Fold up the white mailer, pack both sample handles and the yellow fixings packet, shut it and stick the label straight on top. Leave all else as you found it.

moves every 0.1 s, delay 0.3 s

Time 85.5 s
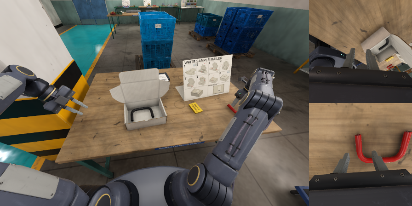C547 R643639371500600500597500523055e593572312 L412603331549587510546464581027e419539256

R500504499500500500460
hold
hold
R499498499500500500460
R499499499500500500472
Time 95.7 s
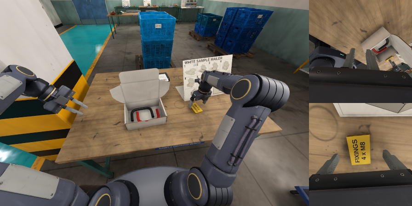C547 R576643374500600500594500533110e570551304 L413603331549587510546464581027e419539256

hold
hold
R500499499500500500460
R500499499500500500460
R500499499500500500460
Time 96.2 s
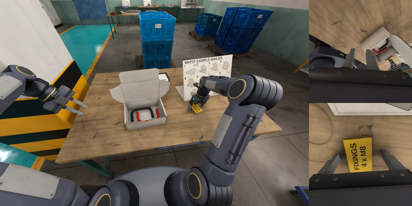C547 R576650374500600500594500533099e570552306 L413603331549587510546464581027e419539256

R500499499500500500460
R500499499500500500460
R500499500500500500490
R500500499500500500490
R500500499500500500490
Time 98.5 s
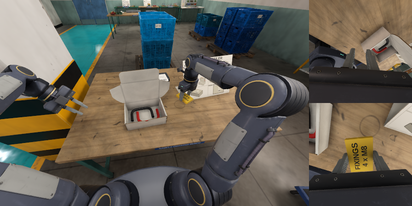C547 R544616367501600500579500562059e564543293 L413603331549587510546464581027e419539256

R438499485500482500500
R439499486500482501500
R439499486500482501500
R440503485500483501500
R451519488500486500500
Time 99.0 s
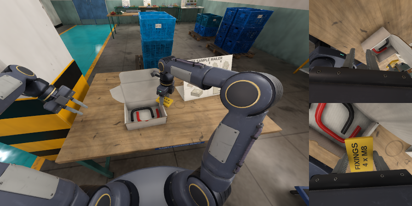C547 R512617360501600500555500583059e554543296 L413603331549587510546464581027e419539256

R467538492500491500500
R484552496500495501500
R496555498
R502546499
R502530499
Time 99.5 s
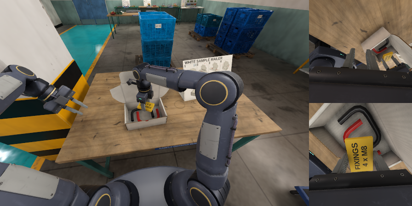C547 R486624354501600500531500595059e541546303 L413603331549587510546464581027e419539256

R501514499
hold
hold
hold
hold
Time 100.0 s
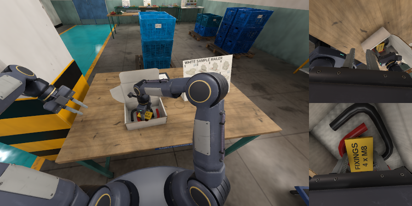C547 R484644354500600500530500595059e537550308 L413603331549587510546464581027e419539256

R502500500
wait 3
R501500499500500500510
R501500499500500500509
hold
hold
R501495499
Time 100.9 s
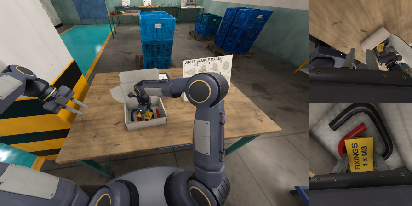C547 R484644354500600500530500595059e537550308 L413603331549587510546464581027e419539256

R501474499
R501451500500501500500
R507441500500505501500
R515446499499513502497
R526459499498528505500
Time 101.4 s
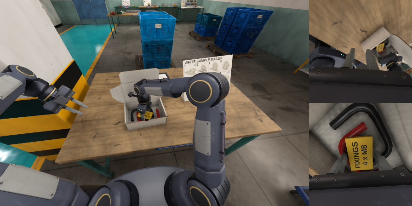C547 R485641354500600500530500595068e538549307 L413603331549587510546464581027e419539256

R535473499497542508500
R542482500497549509500
R545484501496551510500
R544486502490549511500
R542486504485546514500
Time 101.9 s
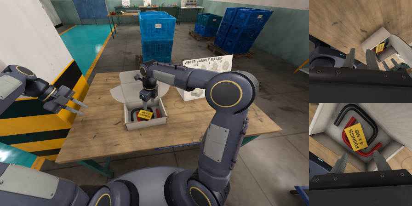C547 R494617354493600499561505579065e548543297 L413603331549587510546464581027e419539256

R542487506481546516500
R540487508481544516500
R539486511479543516500
R537486512476542516500
R533486514471538516500
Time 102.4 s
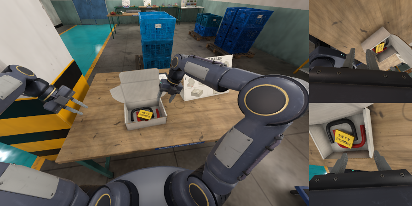C547 R515610356469595495595531502065e562540287 L413603331549587510546464581027e419539256

R529485517466534517500
R521484521464530517500
R514482526465529516500 L501499503499498498540
R502478538471522513500 L505499522496486488540
R489477546480514510500 L509498544493472477540
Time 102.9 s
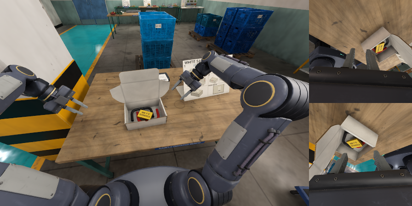C547 R533603363438577487558534426065e567544294 L413603331549587510546464581027e419539256

R471486540487507506500 L510498558491465470540
R457495523492504504500 L509497559491463469540
R449504506497502502500 L508496559492463469540
R448510496499501501460 L507496557492464470540
R450514491501501500460 L504497536495477480539
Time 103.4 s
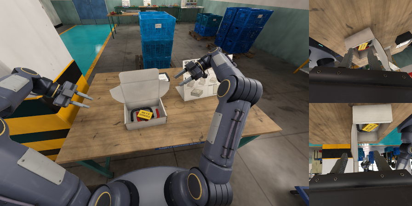C547 R532594382419555482523502403065e566558315 L416603346565573522508465593043e418542269

R453514490501500500460e481491494 L502498514
R471508492
R489503497500500500460
R500500500500500500460
R501499499500500500500
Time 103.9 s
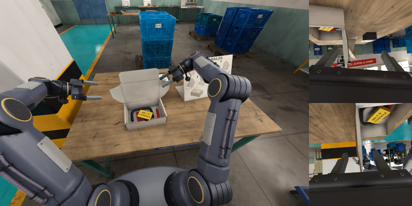C547 R507599381417553482521500402055e558556314 L418602368574549547454484588110e416547278

hold
hold
hold
hold
hold
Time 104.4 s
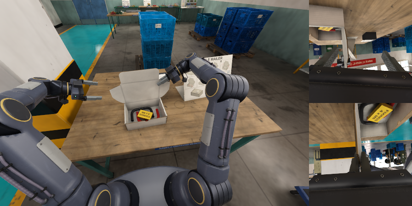C547 R504599381417553482521500402003e556555314 L418602368573548548454483587110e416547278

hold
hold
L501499499
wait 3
R503500490509500502500 L509496519500499500500
R505501482517499504500 L519493536
R505502484515499503500 L531495531e513505520
R502501493 L534499510
L532502489500501500500
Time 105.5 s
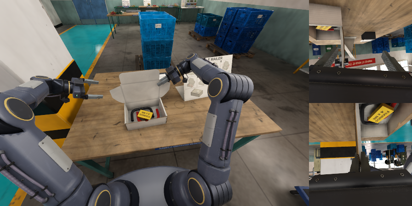C547 R505599378416553486521508403002e557554312 L421601373573548548454483587110e417547279

L526503475500503501500
R500500499501500500500 L527504471500507502500
R500500500 L534505476500511502500
L540504485499513502500
L542502494499512501460
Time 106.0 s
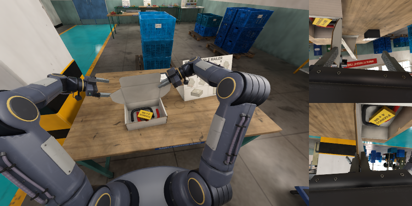C547 R505600376415552489522517404003e560549306 L435601372574549546456483588110e422545279

L542501501500510501460
L539500504500508501460
L526500502500505501460
L511500497500502500460
L503500493500500500460
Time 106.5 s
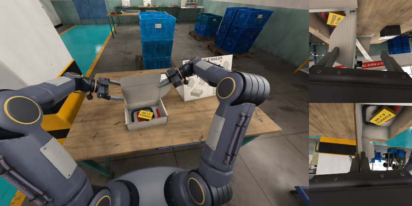C547 R506600376415552489523517404003e560549306 L452603368580552532474483595105e425544278

L502500493500499500460
L501500496500499500460
L500499498500500499467
hold
R500500499500500500527
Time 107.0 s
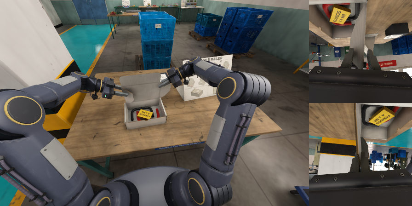C547 R505600376415552491521517404003e560549306 L460604366580553528478483596026e426543278

L500500500
hold
hold
hold
hold
hold
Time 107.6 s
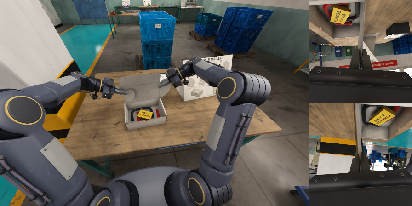C547 R505600376415552490522517404002e560549306 L460603366581552526480483596006e426543279

hold
R503499500
R514500502
R526502504
R533503503
R533504498
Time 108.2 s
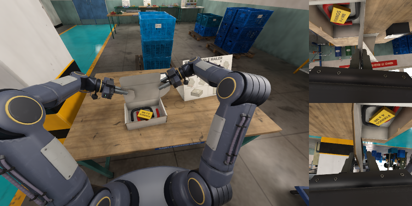C547 R506600376415552490522517404030e560549306 L460603366581552527479483596006e426543279

R524504486
R513505475
R498504470
R487504470 L499500500500497500500
R477503473 L498500501
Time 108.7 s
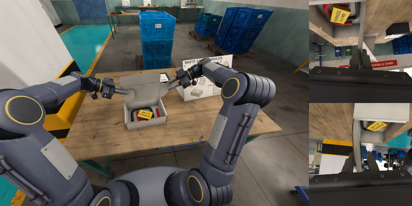C547 R519602375415552491521517404030e565550305 L459603366581552526479483596006e426543279

R473503478501499500500 L499500500501497500500
R481506481506499502500 L501502495507497502500
R493510483512499503500 L503504488513499503500
R501513484516499503500 L504505484517499504500
R502514485517499503500 L504506484517499504500
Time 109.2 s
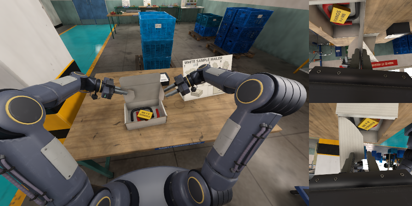C547 R513604363415552491521518404030e566544295 L459603366581552527479483596006e426543279

R502515486517500504500 L504507485517499504500
R502516487517500504500 L504508485516499504500
R502517488517499504500 L504509486516499503500
R501517489517499503500 L504510486517499503500
R501517491516500503500 L503510487516499503500
